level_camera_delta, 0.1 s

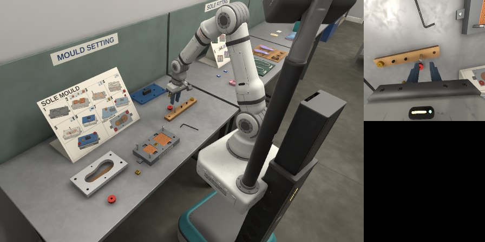R 10 778 1098, -8 99 7, -71 -1 -71, 27. Base. Camera 885, 4 64 77, 100 -6 0

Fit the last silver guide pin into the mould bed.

R506516509497503496500 B500500500
